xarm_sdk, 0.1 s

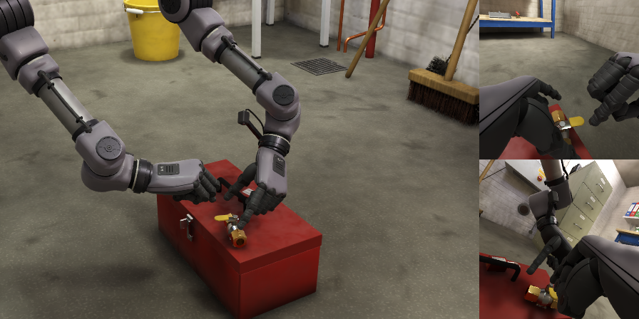R 259 18 240, 37 48 -80, 65 48 59, 0, tips 21 44 81, 20 47 125, 5 43 74, -11 40 66, -27 37 59. L 303 49 217, -39 -48 -79, -82 58 6, 66, tips 15 9 124, 25 -101 126, 5 -43 75, -11 -40 66, -27 -38 59. Base. Camera 890 -777 838, -52 73 -45, 81 58 1
right.set_servo_cartesian([258.6, 18.2, 240.2, 143.5, -8.0, 132.0])
right.set_gripper_position(0)
right.move_thumb(21.3, 44.2, 80.6)
right.move_index(20.4, 47.3, 124.6)
right.move_middle(5.0, 43.5, 74.5)
right.move_ring(-11.3, 40.2, 66.2)
right.move_little(-27.0, 37.4, 59.4)
left.set_servo_cartesian([302.8, 48.7, 216.6, 175.8, -37.8, -122.6])
left.set_gripper_position(583)
left.move_thumb(15.0, 8.7, 124.1)
left.move_index(25.5, -100.9, 125.7)
left.move_middle(5.0, -43.4, 74.6)
left.move_ring(-11.3, -40.0, 66.3)
left.move_little(-27.0, -37.5, 59.5)
base.move(0.0, 0.0, 0.0)

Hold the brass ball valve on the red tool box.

right.set_servo_cartesian([263.2, 22.5, 235.2, 143.5, -8.0, 132.0])
right.move_thumb(21.2, 44.3, 80.6)
right.move_index(20.3, 47.9, 125.0)
right.move_middle(5.0, 43.1, 74.0)
right.move_ring(-11.1, 39.7, 66.4)
right.move_little(-26.9, 37.7, 60.1)
left.set_servo_cartesian([306.1, 50.3, 192.6, 176.4, -37.8, -123.0])
left.set_gripper_position(584)
left.move_thumb(15.1, 8.3, 123.6)
left.move_index(25.5, -101.3, 126.4)
left.move_middle(5.0, -44.1, 74.6)
left.move_ring(-11.3, -40.3, 66.5)
left.move_little(-27.0, -37.5, 60.0)
base.move(-0.1, 0.2, 0.0)
